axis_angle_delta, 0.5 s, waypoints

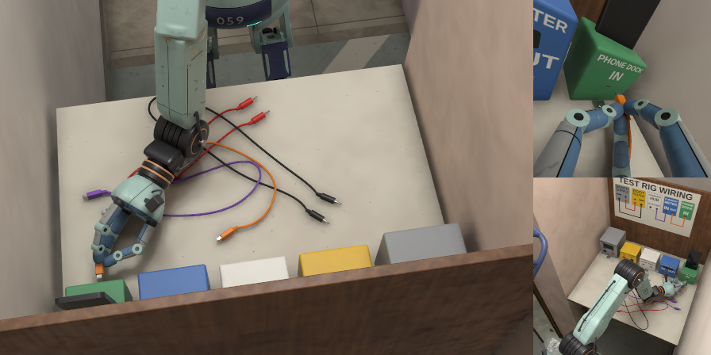R 602 -300 52, 75 -62 -22, -62 -78 10, 3, tips 0 -7 145, 10 4 147, -10 4 146. Base. Camera 1126 -98 1328, -44 6 -90, 16 99 -1

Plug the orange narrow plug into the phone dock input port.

position: 0.8 -0.1 -1.0; rotation: -0.86 0.31 0.40 5.7; gripper: 0.0; thumb: 0.0 0.4 -0.2; index: -0.9 -0.3 -0.4; middle: 0.8 -0.3 -0.4
base: 0.0 0.0 0.0
